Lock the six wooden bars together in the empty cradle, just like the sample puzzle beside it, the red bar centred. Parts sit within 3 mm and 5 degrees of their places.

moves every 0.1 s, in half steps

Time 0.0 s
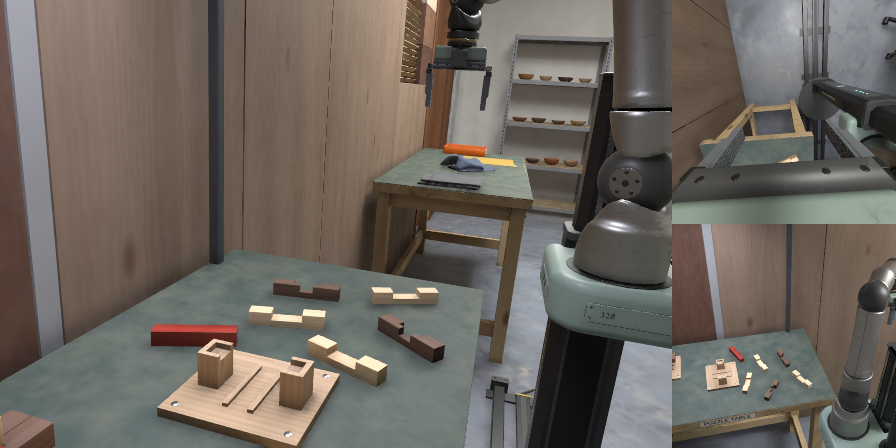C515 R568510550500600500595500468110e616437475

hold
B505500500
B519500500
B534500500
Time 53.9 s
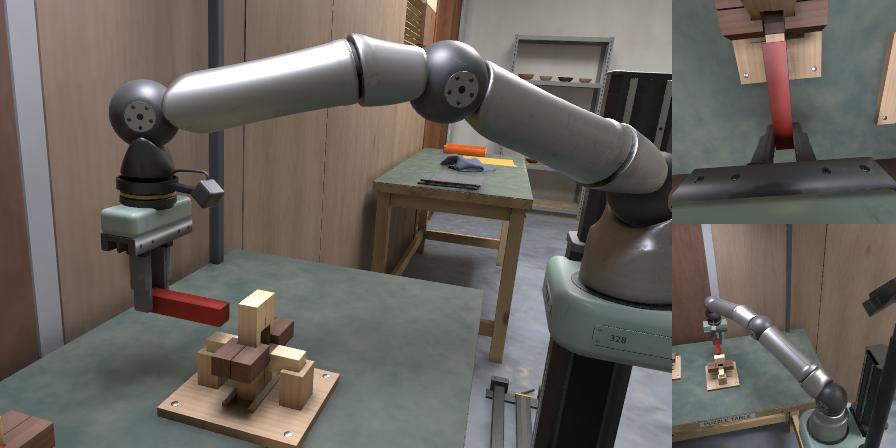C515 R446570401500600500468500405022e533497417

R514524495
R516520493
R516512495
R518508495502500500500
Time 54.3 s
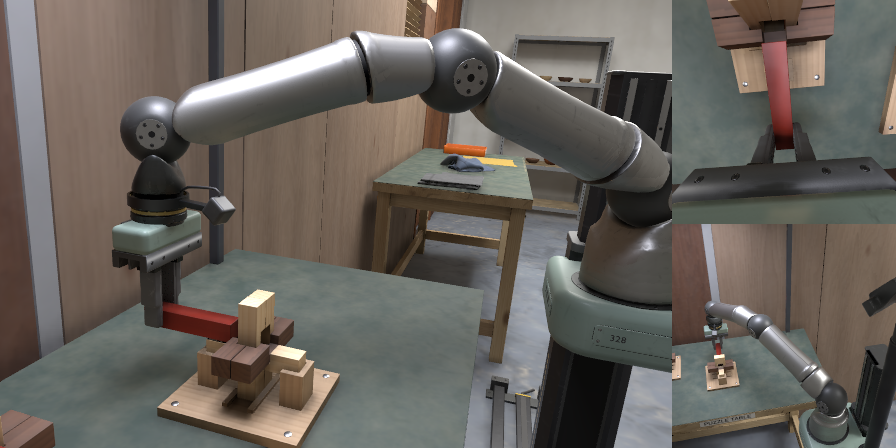C515 R449575399500600500468500405022e535494416

R518504493
R520500491
R522500493e512474503
R524500493e512474503
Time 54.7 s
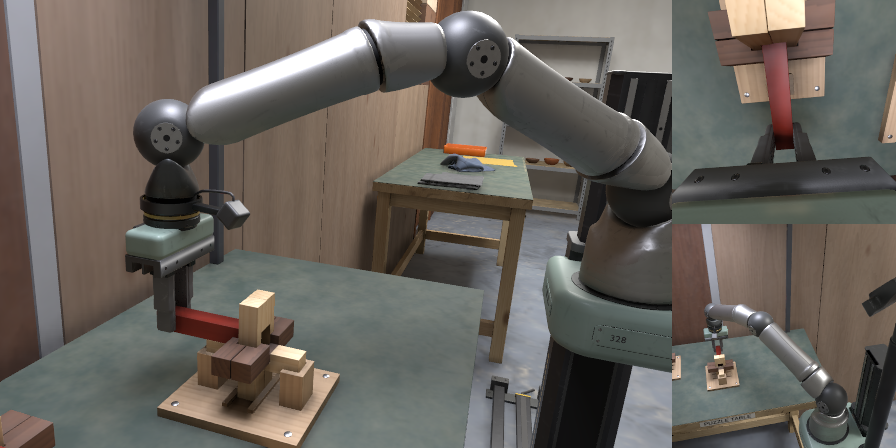C515 R454575398500600501468501405022e538489415

R524500493
R524500491
R524500491
R528500491
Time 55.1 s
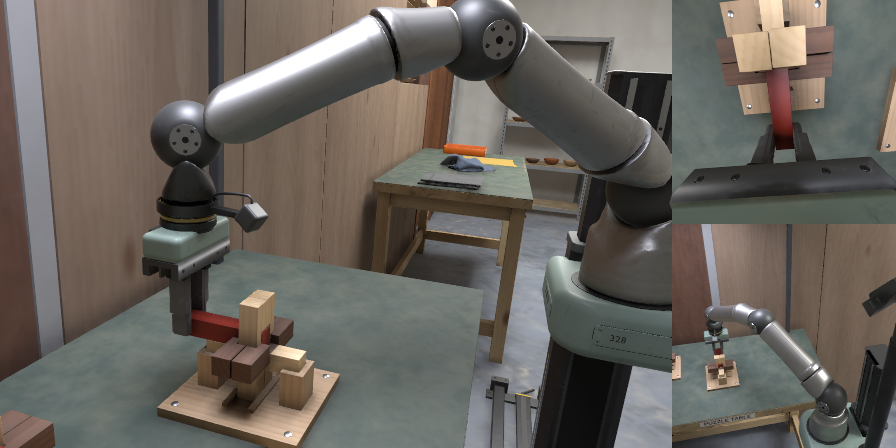C515 R459575396500600501468501405022e541484414

R533500488
R539500488
R539500486
R531500488
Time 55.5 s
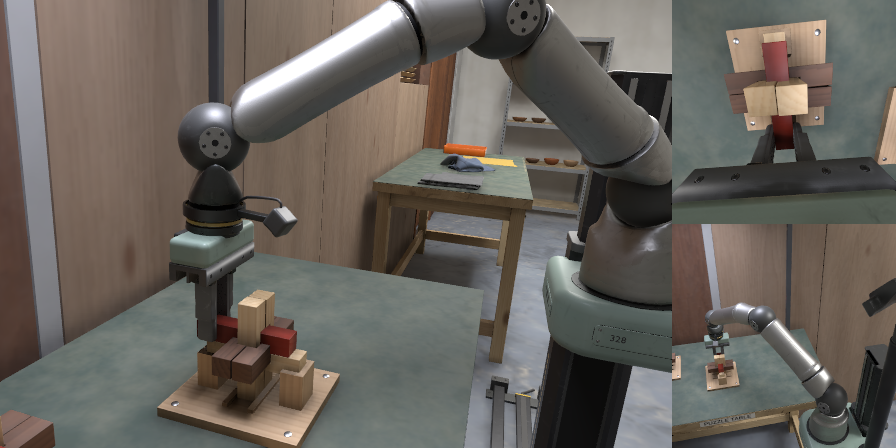C515 R467575393500600501468501405022e546477413

R522500493
R512500495
hold
R500500500
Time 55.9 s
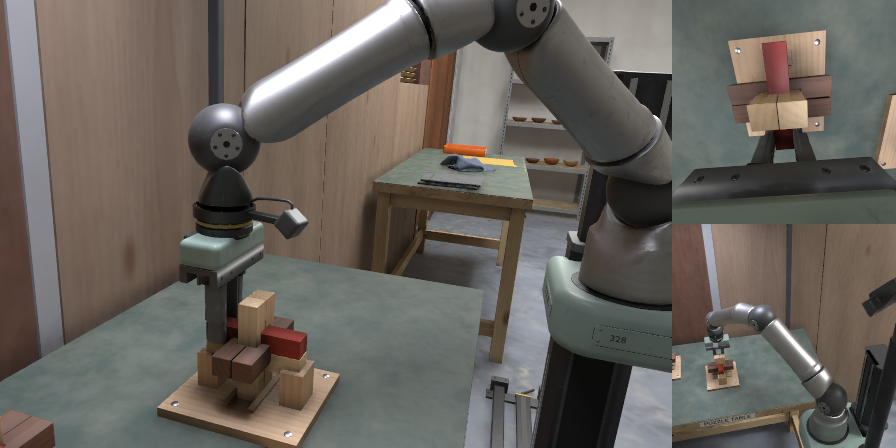C515 R470575392500600501468501405022e548475412

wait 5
R498502502
hold
hold
hold
R500502500500502500522
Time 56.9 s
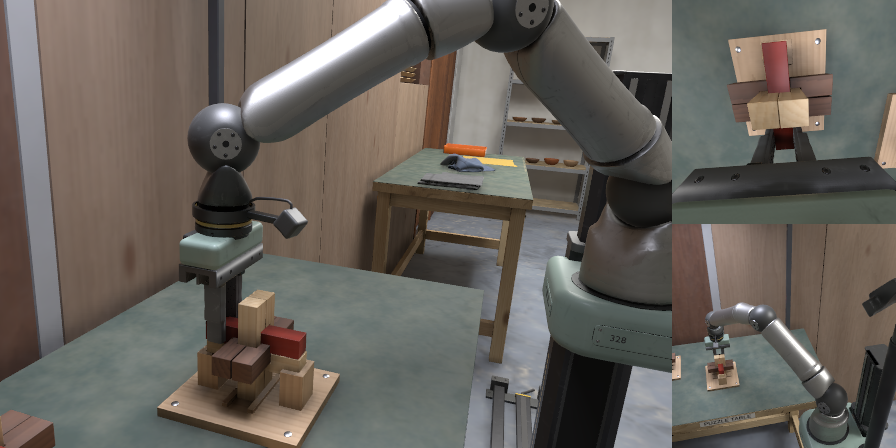C515 R469575393500600501468500405022e548475412

hold
hold
hold
R500488500
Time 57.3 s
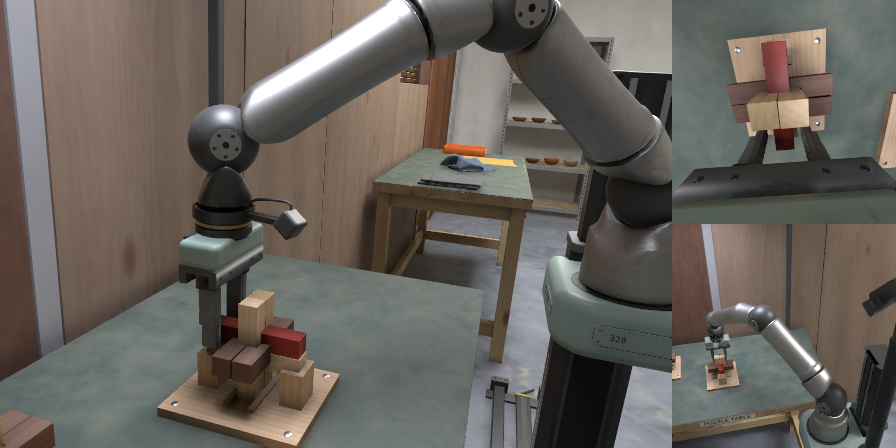C515 R469575393500600501467500406044e548475412

R500468500
R494440502
R482416505
R467404512
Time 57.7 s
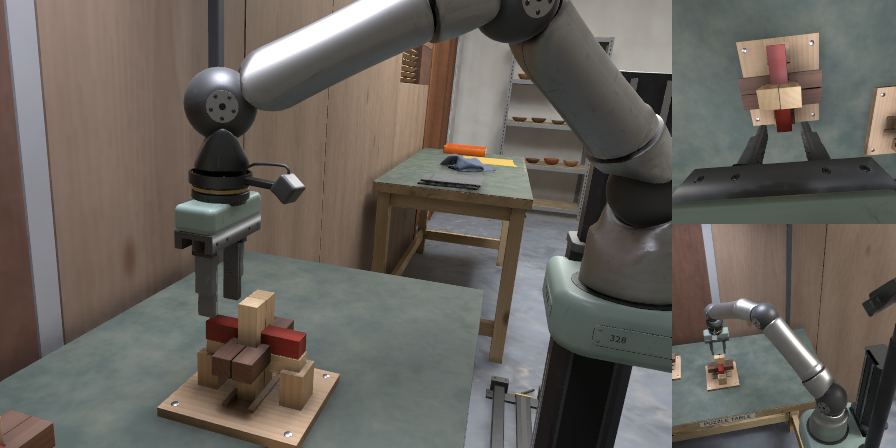C515 R468563393500600500467500406044e550472413

R455400516
R455414516
R465438514
R480466507
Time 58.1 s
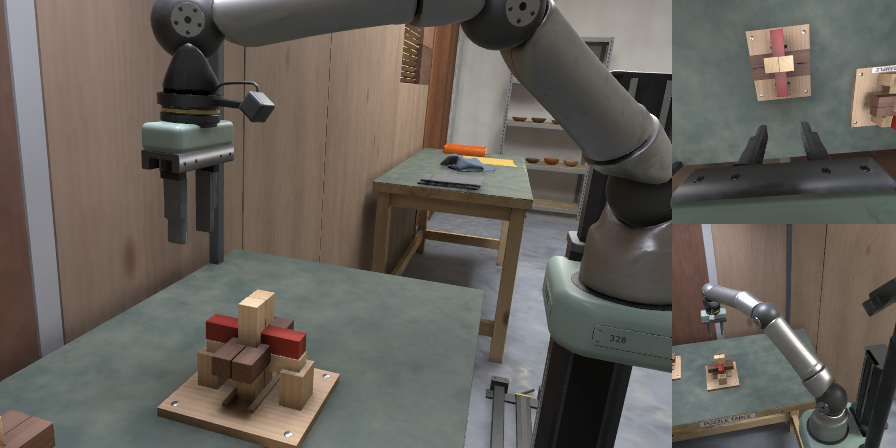C515 R459544396500600500467500406044e546475416

R492488502
hold
hold
hold
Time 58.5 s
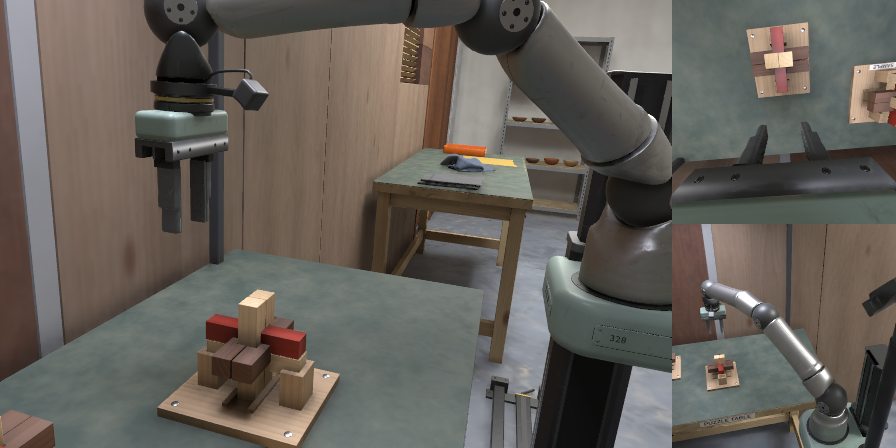C515 R458543396500600501467500406044e546476416

hold
hold
hold
hold
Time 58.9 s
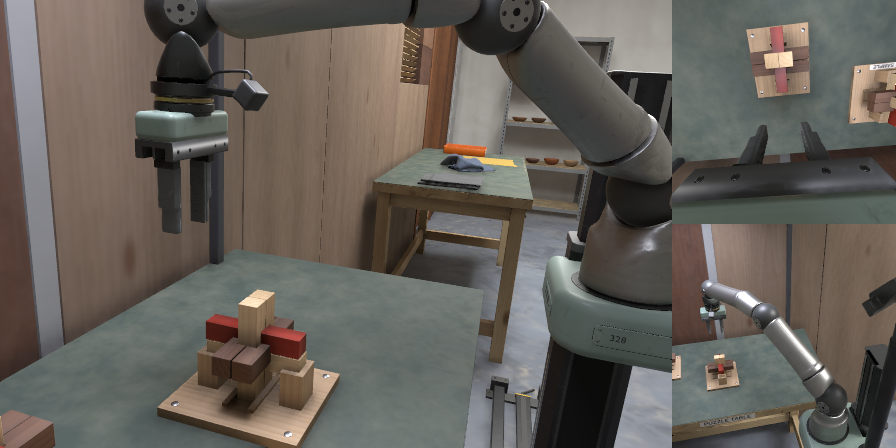C515 R458543396500600501467500406044e546476416

hold
hold
hold
hold
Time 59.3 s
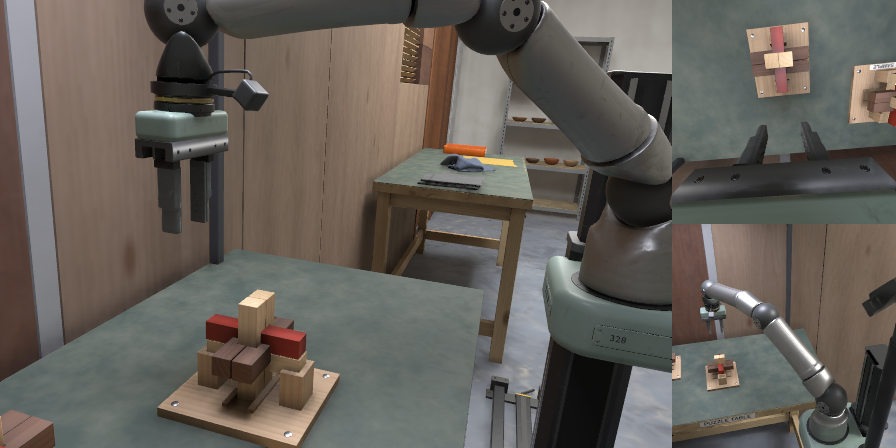C515 R458543396500600501467500406044e546476416

done
